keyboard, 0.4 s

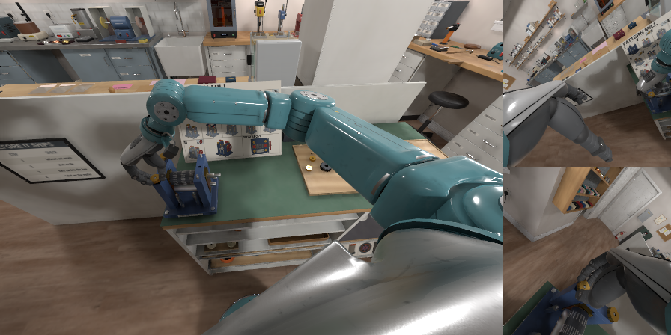R -259 349 277, 0 100 0, -99 0 -13, 15, tips 14 29 124, 26 56 125, 5 61 125. L -375 61 111, 0 100 0, 50 0 -87, 96, tips 15 12 123, 21 -106 124, 4 -106 125. Base. Head -30 48. Camera 1384, 0 74 67, 100 0 0

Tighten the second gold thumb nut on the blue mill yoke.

R> s1 e9 x15
